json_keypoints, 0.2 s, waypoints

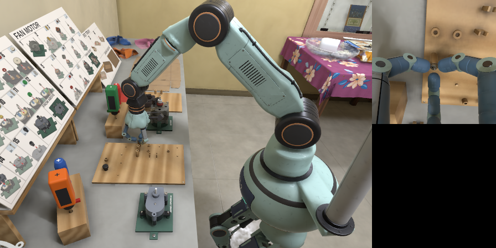R 469 -201 32, 0 0 -100, 41 91 0, 14, tips 0 -15 133, 13 7 133, -13 7 133. Base. Camera 357 527 671, -9 -80 -60, -100 5 8
{"arm": {"points": [469.2, -201.1, 151.5, 461.8, -216.0, 31.5, 475.7, -185.1, 31.6], "thumb": [0.0, -14.7, 132.7], "index": [13.1, 7.3, 133.2], "middle": [-13.1, 7.5, 133.3]}, "base": [0.0, 0.0, 0.000]}

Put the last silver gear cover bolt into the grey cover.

{"arm": {"points": [469.2, -201.1, 151.6, 463.7, -211.9, 31.6, 473.9, -189.2, 31.7], "thumb": [0.0, -10.4, 132.7], "index": [8.2, 4.4, 132.7], "middle": [-8.2, 4.5, 132.8]}}
